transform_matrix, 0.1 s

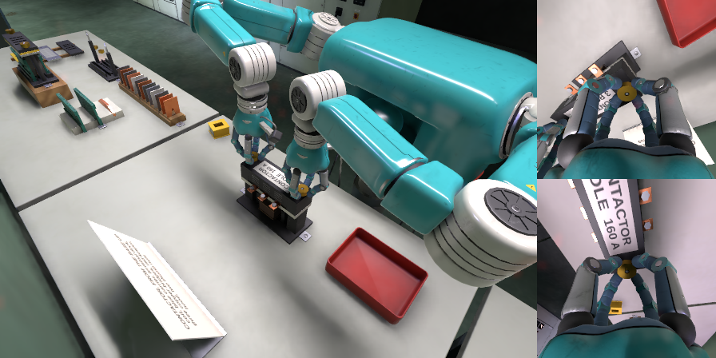R 365 -144 149, 0 -1 -100, 65 -76 0, 23, tips 0 -18 124, 19 0 124, 0 18 124, -18 0 124. L 345 7 147, 0 1 -100, -30 95 1, 23, tips 0 19 123, 18 0 123, 0 -18 124, -18 0 124. Base. Camera 670 288 588, -45 -55 -70, -79 61 3
right matrix: 0.763 0.646 -0.004 0.365 0.646 -0.763 -0.007 -0.144 -0.008 0.003 -1.000 0.149; gripper: 0.023; thumb: 0.000 -0.018 0.124; index: 0.019 0.000 0.124; middle: 0.000 0.018 0.124; ring: -0.018 0.000 0.124
left matrix: -0.953 -0.304 0.004 0.345 -0.304 0.953 0.009 0.007 -0.007 0.007 -1.000 0.147; gripper: 0.023; thumb: 0.000 0.019 0.123; index: 0.018 0.000 0.123; middle: 0.000 -0.018 0.124; ring: -0.018 0.000 0.124
base: 0.000 0.000 0.000

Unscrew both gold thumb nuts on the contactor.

right matrix: 0.346 0.938 -0.001 0.365 0.938 -0.346 -0.008 -0.144 -0.008 0.002 -1.000 0.149; gripper: 0.006; thumb: 0.000 -0.009 0.119; index: 0.004 0.000 0.117; middle: 0.000 0.004 0.117; ring: -0.007 0.000 0.118
left matrix: -0.711 -0.703 0.007 0.345 -0.703 0.711 0.006 0.007 -0.009 -0.001 -1.000 0.147; gripper: 0.008; thumb: 0.000 0.012 0.121; index: 0.012 0.000 0.120; middle: 0.000 -0.010 0.121; ring: -0.008 0.000 0.120
